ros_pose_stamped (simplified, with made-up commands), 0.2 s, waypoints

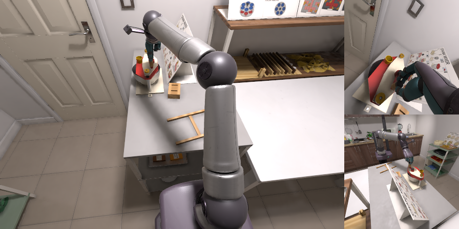R 751 175 203, -1 7 -100, 100 0 -1, 14, tips 16 31 124, 24 59 126, 7 59 125, -10 43 57, -21 41 51. Base. Camera 17 145 635, 62 -7 -78, -11 -99 0
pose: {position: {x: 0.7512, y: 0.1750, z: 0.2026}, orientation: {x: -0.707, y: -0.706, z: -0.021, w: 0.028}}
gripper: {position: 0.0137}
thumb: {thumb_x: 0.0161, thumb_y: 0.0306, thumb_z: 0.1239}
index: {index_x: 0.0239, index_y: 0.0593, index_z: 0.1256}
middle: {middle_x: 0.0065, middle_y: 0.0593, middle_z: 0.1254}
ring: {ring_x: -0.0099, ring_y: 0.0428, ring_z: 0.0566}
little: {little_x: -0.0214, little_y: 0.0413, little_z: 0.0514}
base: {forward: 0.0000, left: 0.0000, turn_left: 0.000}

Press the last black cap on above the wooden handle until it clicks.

pose: {position: {x: 0.7509, y: 0.1749, z: 0.1908}, orientation: {x: -0.707, y: -0.706, z: -0.019, w: 0.029}}
gripper: {position: 0.0000}
thumb: {thumb_x: 0.0194, thumb_y: 0.0616, thumb_z: 0.1109}
index: {index_x: 0.0208, index_y: 0.0433, index_z: 0.1195}
middle: {middle_x: 0.0055, middle_y: 0.0448, middle_z: 0.1186}
ring: {ring_x: -0.0099, ring_y: 0.0428, ring_z: 0.0557}
little: {little_x: -0.0214, little_y: 0.0422, little_z: 0.0514}
base: {forward: 0.0000, left: 0.0002, turn_left: 0.000}
